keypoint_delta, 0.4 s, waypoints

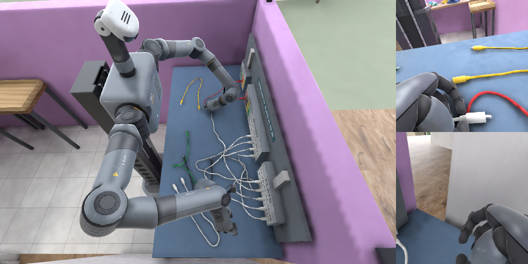R 109 842 87, 40 91 11, 10 8 -99, 6, tips 17 31 108, 25 62 109, 6 44 75, -13 40 66. L 52 982 820, -6 91 41, 95 -7 31, 3, tips 18 -31 108, 25 -59 109, 6 -44 75, -13 -40 66. Base. Camera 984, -3 85 53, 100 4 0

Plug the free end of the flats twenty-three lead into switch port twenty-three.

R500500501501500494500499503t500500500i500500500m500499499r500500500 L499502500495501499503500502t499502500i499508500m500500500r500500500
